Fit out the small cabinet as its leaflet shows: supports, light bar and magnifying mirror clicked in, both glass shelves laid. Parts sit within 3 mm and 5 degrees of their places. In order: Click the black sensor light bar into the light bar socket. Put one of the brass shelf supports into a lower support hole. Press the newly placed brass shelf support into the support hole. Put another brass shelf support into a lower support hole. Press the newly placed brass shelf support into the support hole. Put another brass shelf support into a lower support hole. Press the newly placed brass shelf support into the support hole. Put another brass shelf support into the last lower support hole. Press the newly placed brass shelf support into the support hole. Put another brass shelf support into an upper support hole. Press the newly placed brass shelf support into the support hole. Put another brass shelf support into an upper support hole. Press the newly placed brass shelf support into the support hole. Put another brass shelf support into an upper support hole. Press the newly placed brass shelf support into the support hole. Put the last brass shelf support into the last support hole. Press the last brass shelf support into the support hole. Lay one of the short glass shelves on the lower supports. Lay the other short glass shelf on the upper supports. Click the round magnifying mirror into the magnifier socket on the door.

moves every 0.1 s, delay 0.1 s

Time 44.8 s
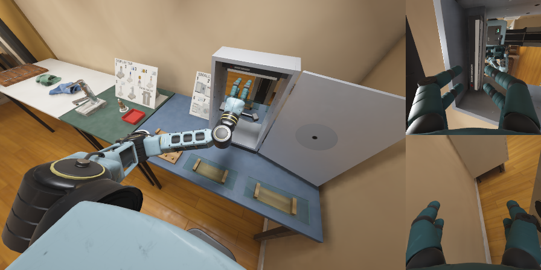C549 R539713174473540412423546545112t519434631i519566631m481566631r481434631e557618200 L545566371542466584514594531038t519527631i519473631m481474631r481527631e446593319

hold
L490510495498501496500t500495500i500505500m500504500r500495500
L481522491495501492500
L469535487491502486500t500495500i500505500r500495500
L461543485488503482500t500495500i500505500m500504500r500495500
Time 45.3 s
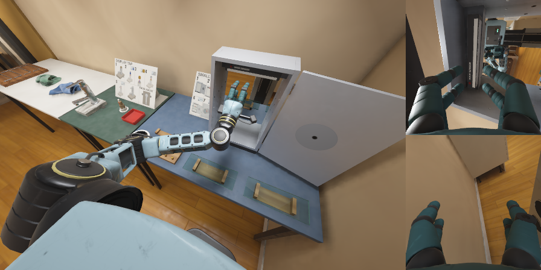C549 R539713174473540412423546545112t519434631i519566631m481566631r481434631e556618200 L541571369541467585519594527030t519523631i519477631m481476631r481524631e441595316

L457549483487503480500m500504500
L455551482486503479500t500496499i500506499m500505499r500494499e464503478
L455551482486502479500t500488495i500518493m500518494r500482493e465499479
L455550483485502479500t500501500i500501500m500501501r500499500e467497480
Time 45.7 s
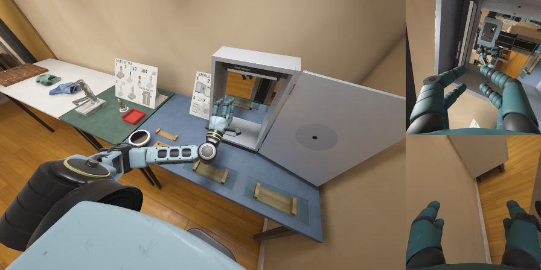C549 R539713174473540412423546545112t519434631i519566631m481566631r481434631e557618200 L527587364538472588541591511020t519518631i519482631m481481630r481518631e429597309

L456549483485502479500t500503501i500496501r500503501e469495481
L456549483485502480500
L457548483485502480500m500496501
L458547484484502480500i500498501
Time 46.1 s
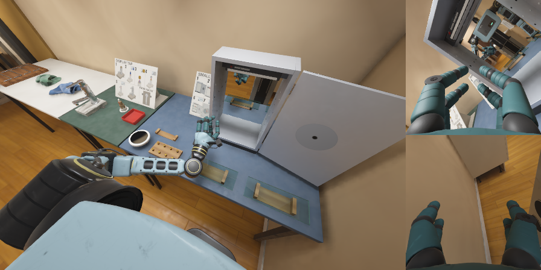C549 R539713174473540412423546545112t519434631i519566631m481566631r481434631e557618200 L512604359535480592561579494020t519519631i519482631m481482631r481517631e419595303

L459545485484501480500
L459543487483501480500
L460541488483501481500
L461539489482501482500
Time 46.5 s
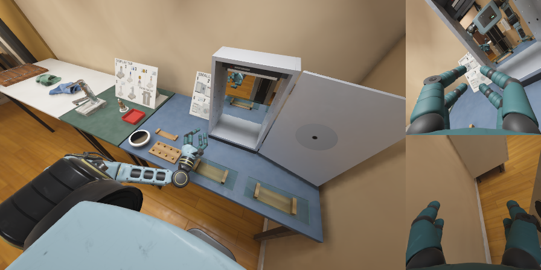C549 R540713174473540412423546545112t519434631i519566631m481566631r481434631e557618200 L498620355534490594577561479022t519519631i519481631m481481631r481518631e411590299

L462537489482501482500
L462536490482501482500
L461535491482501482500
L459535493482502482500
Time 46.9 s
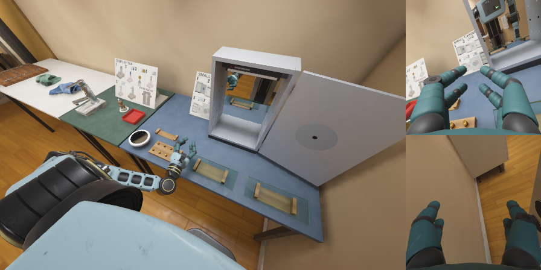C549 R540713174473540412423546545112t519434631i519566631m481566631r481434631e557618200 L485633351535503594586538467022t519519631i519481631m481481631r481518631e405584297

L458533495483502482500
L458530496484503483500
L462528497486503485500
L468527498488503488500
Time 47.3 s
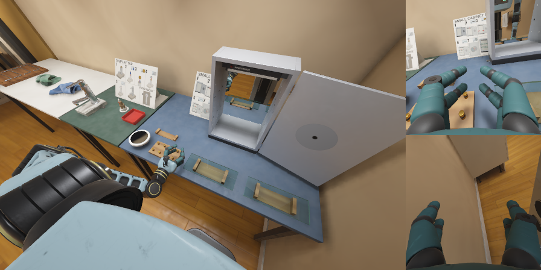C549 R540713174473540412423546545112t519434631i519566631m481566631r481434631e557618200 L471644350540513591590513459022t519519631i519481631m481481631r481518631e401577297

L478527499492502492500
L488525499
L495518499498500498500
L499510499
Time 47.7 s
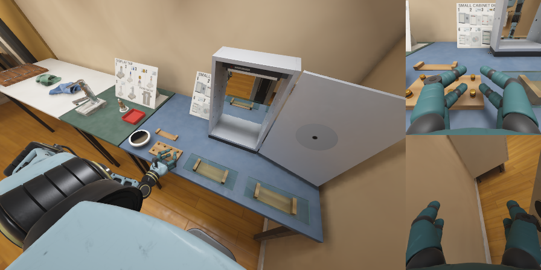C549 R540713174473540412423546545112t519434631i519566631m481566631r481434631e557618200 L464653350543517588590500456022t519519631i519481631m481481631r481518631e402578296

hold
hold
L501500500
hold
hold
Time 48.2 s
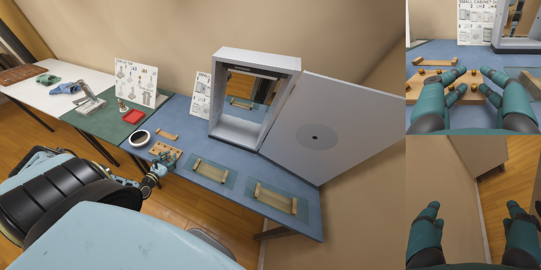C549 R540713174473540412423546545112t519434631i519566631m481566631r481434631e557618200 L464655350543518588590500456022t519519631i519481631m481481631r481518631e402579296

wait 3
L501499499
hold
hold
L502499499t500496500i500505500m500505500r500496500
L502499499501500500500
Lt500496500i500506500r500496500
Lt500496500i500506500m500505500r500496500
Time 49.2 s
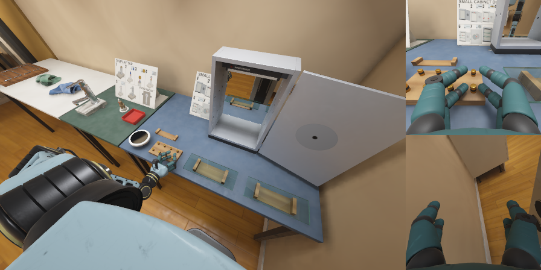C549 R540713174473540412423546545112t519434631i519566631m481566631r481434631e557618200 L464655350543517588590500456015t519516631i519484631m481485631r481516631e402580296

Lt500496500i500506500m500505500r500496500
Lt500496500i500506500m500505500r500496500
Lt500496500i500506500m500499500r500501500
Lt500496500i500506500m500499500r500501500
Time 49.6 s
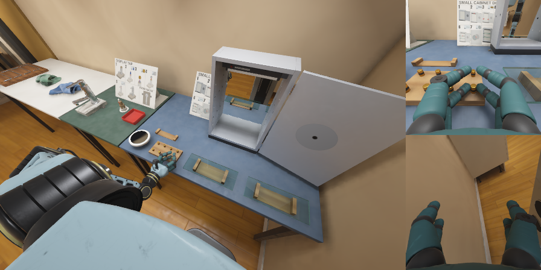C549 R540713174473540412423546545112t519434631i519566631m481566631r481434631e557618200 L464655350543517589590500456004t519511631i519491631m481488632r481513631e402580296

Lt500496501
Lt500496501
Lt500499499i500503499m500503499r500498499
Lt500495497i500508496m500509497r500491497
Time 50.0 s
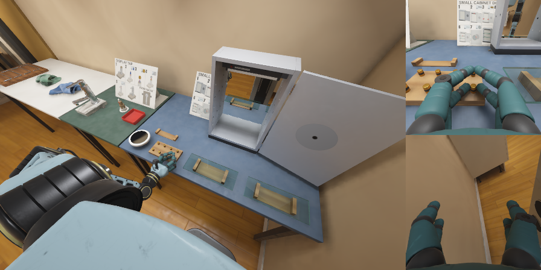C549 R540713174473540412423546545112t519434631i519566631m481566631r481434631e557618200 L464655350543517589590500456000t519508632i519494632m481487632r481514631e402580296

Lt500496498i500507497r500492498
Li500508497m500507498
hold
Lr500494498
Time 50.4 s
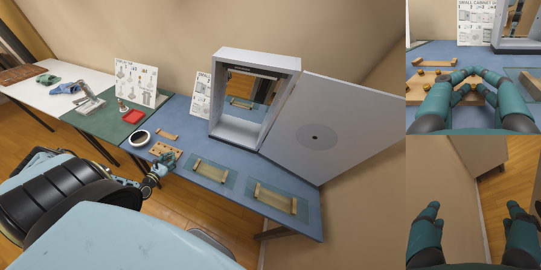C549 R540713174473540412423546545112t519434631i519566631m481566631r481434631e557618200 L464655350543517589590500456000t519507631i519495631m481488631r481512631e402580296

L501495499i500507497
L501487499t500497498i500506497
L502480500500500499500
L506478500499499497500
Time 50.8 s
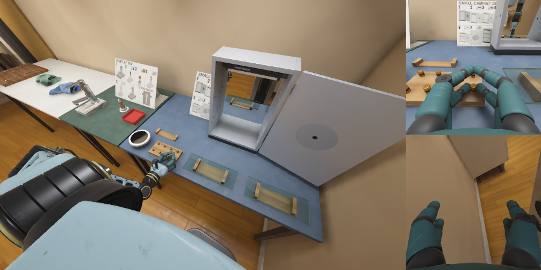C549 R540713174473540412423546544112t519434631i519566631m481566631r481434631e557618200 L464652350543517589590500456000t519508631i519495632m481488631r481512631e401577297

L511481501497499493500
L518484502496499489500t500497499
L526488504494499484500
L534490506493499481500i500505498e507511503
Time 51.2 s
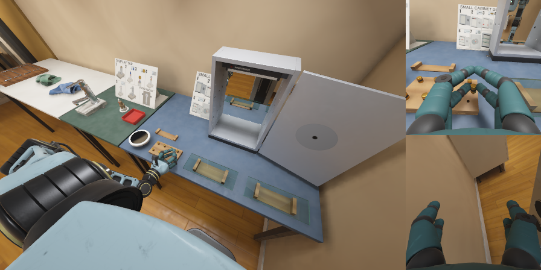C549 R540713174473540412423546545112t519434631i519566631m481566631r481434631e557618200 L468646350544517588590491457000t519508631i519496631m481488631r481512631e401575298

L542491509491499478500t500497499
L548491512490500477500
L554490515490500477500
L558488518490500477500t500498499
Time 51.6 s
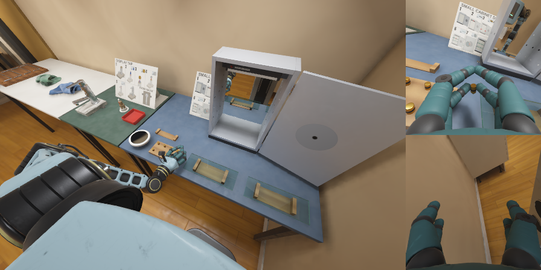C549 R540713174473540412423546545112t519434631i519566631m481566631r481434631e557618201 L482644354547515587585464461000t519508631i519496631m481488631r481512631e405582299

L562487520490500477500
L565486522490500477500i500504498
L566486523489500477500
L567486524489500478500e542532508
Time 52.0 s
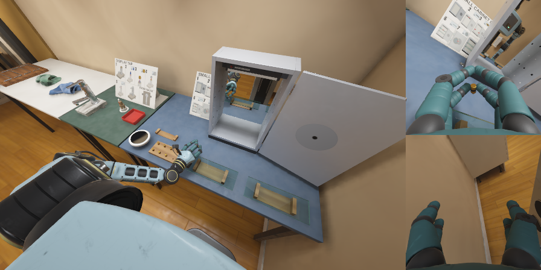C549 R540713174473540412423546545112t519434631i519566631m481566631r481434631e557618201 L503640361550512586572439467000t519509631i519496631m481488631r481512631e415594299

L567486524489500478500e546529510
L567486524490501478500e551527511
L567486524490501477500e554523510
L567487525489501477500
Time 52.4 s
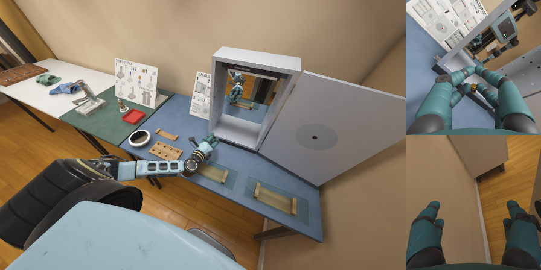C549 R539713174473540412423546545112t519434631i519566631m481566631r481434631e557618200 L526635369552510585553419476000t519508631i519496631m481488631r481512631e431603302

L567487525489501477500
L566487525489502477500
L565487525490502478500
L564487525490502478500
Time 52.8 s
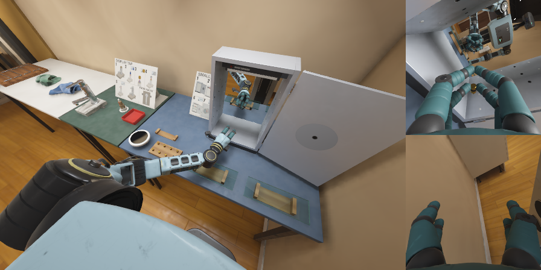C549 R539713174473540412423546545112t519434631i519566631m481566631r481434631e557618200 L548631377556506583529405487000t519508631i519496631m481488631r481512631e452607304

L559488522491502480500e565489510
L552491517492502483500e558484510
L542493511494501487500
L534495505495501491500t500498499
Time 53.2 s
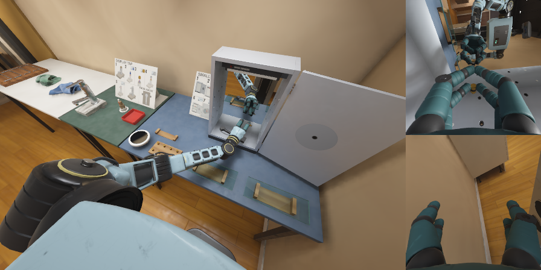C549 R539713174473540412423546545112t519434631i519566631m481566631r481434631e556618200 L567627384558501581507400496000t519508631i519496631m481488631r481512631e472603307

L525497501
L515498499
L506499499499500499500i500503498
hold
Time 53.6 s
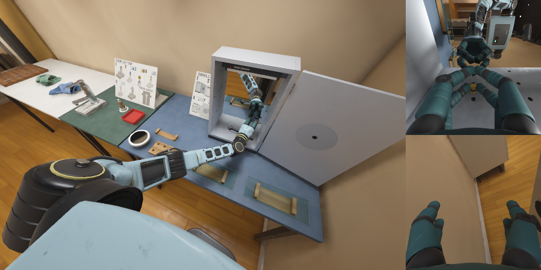C549 R539713174473540412423546545112t519434631i519566631m481566631r481434631e556618200 L576626385559500581501400500000t519509631i519496631m481488631r481512631e480600307

hold
hold
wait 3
L498499499
hold
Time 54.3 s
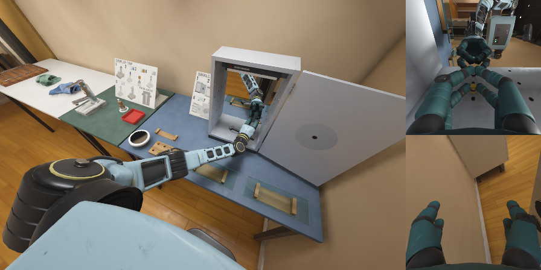C549 R539713174473540412423546545112t519434631i519566631m481566631r481434631e556618200 L576626385559500581500400500000t519508631i519495631m481488631r481512631e480600307

hold
hold
L503499497
L507499494
L509499493
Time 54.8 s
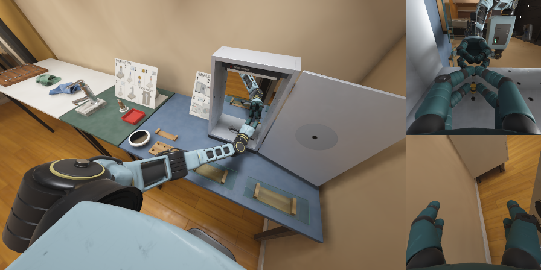C549 R539713174473540412423546545112t519434631i519566631m481566631r481434631e556618200 L576626385559500581500400500000t519508631i519495631m481488631r481512631e481600306

L509499494
L508499495
L506499496
hold
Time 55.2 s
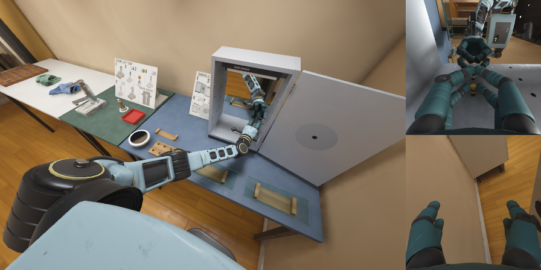C549 R539713174473540412423546545112t519434631i519566631m481566631r481434631e556618200 L579626383559500581500400500000t519508631i519495631m481488631r481512631e483599305

hold
L500499498
hold
hold
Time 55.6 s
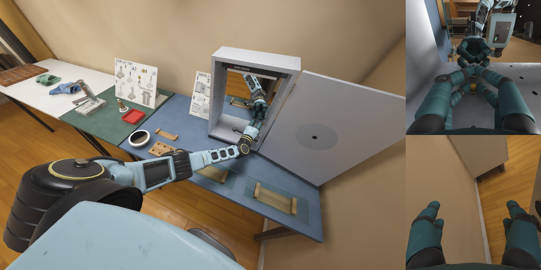C549 R539713174473540412423546545112t519434631i519566631m481566631r481434631e556618200 L580626382559500581500400500000t519508631i519495631m481488631r481512631e484599305

hold
hold
L501499499t500500499i500502498m500505498r500495498
L503499498t500505500i500494500m500500499r500500499
Lt500511501i500486501m500495500r500505500
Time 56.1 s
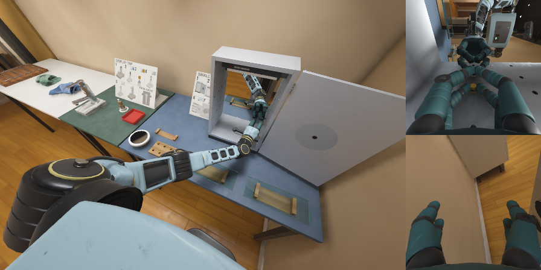C549 R539713174473540412423546545112t519434631i519566631m481566631r481434631e556618200 L581626382559500581500400500000t519509630i519495630m481488631r481512631e485599305

L500499498t500512501i500483501m500493500r500506500
L493498502i500488500m500493500r500506500
L486497505i500494500m500496500
L485492506t500501500r500502500
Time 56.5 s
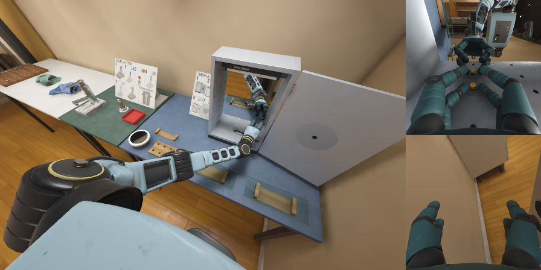C549 R539713174473540412423546545112t519434631i519566631m481566631r481434631e556618200 L580626383559500581500400500024t519521631i519480631m481482631r481518631e483600305

L489486504t500499500
L498485501i500501500
L505488497
L510494494t500499500
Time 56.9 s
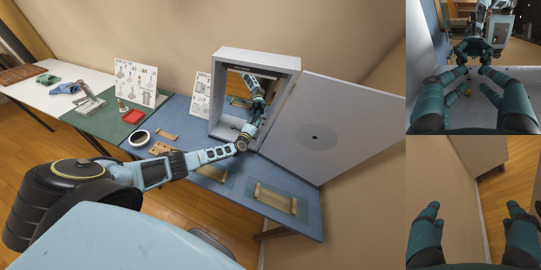C549 R539713174473540412423546545112t519434631i519566631m481566631r481434631e557618200 L578622384559500581500400500025t519520631i519480631m481481631r481519631e480601306

L512497493t500499500i500501500
L513498492
L516498491
hold
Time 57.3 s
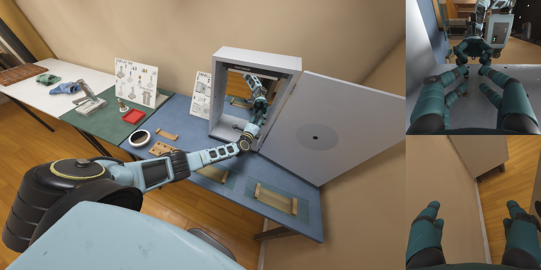C549 R540713174473540412423546544112t519434631i519566631m481566631r481434631e558618199 L581622383558500582500400500023t519519631i519481631m481481631r481519631e484600304

L514497491
hold
hold
L491498499501502500500m500498501e481505506
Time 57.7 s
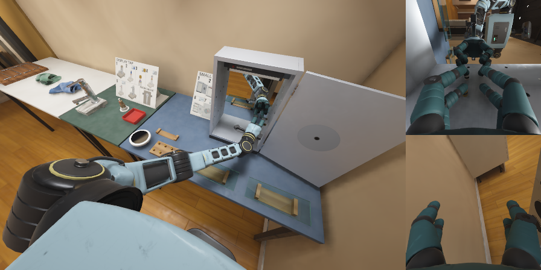C549 R541713174474540412423546544112t519434631i519566631m481566631r481434631e559618199 L582622382557500582501400500022t519519631i519481631m481482630r481519631e486600304

L469499504502502502500e458511508
L449502503504501507500m500498501e439516507
L434504498507500512500m500499500e430516502
L428506491510500517500m500500499e427511499
